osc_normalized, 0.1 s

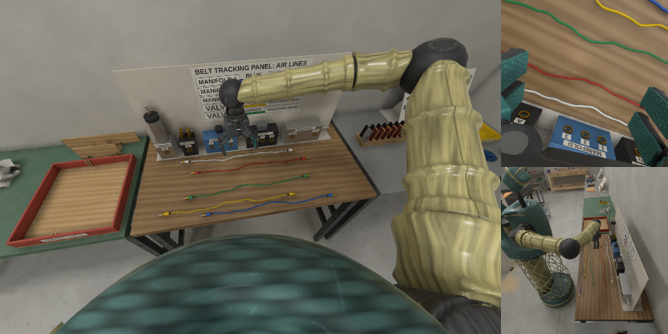R 638 14 225, -5 -4 -100, -21 98 -3, 112. Base. Head -3 53. Camera 124 -4 780, 60 -3 -80, -5 -100 0

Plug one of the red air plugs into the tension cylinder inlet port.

[0.019, 0.007, 0.014, 0.018, -0.024, -0.025, -1.00, 0.000, 0.000, 0.000, 0.000, 0.000]
